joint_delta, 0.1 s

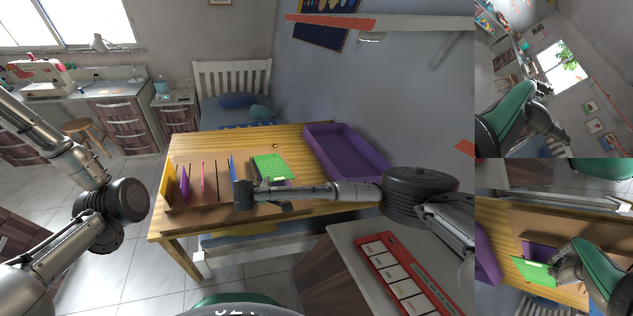R joints 67 30 -96 111 23 -100 -70, 463 -124 97, 87 -45 -17, -18 2 -98, 0, tips 15 40 124, 24 51 125, 6 52 125, -10 43 56, -22 42 51. L joints 57 1 17 125 -11 -78 83, 508 376 635, 96 -23 17, -23 -97 0, 96, tips 15 12 123, 21 -106 124, 4 -106 125, -13 -107 122, -28 -104 102. Torso joints 334. Base. Head -2 41. Camera 104 -3 556, 73 -2 -69, -3 -100 0

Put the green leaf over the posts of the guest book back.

R505495520486554493464500t500499500i501500500m500501500r500500500l500500500 B500500500
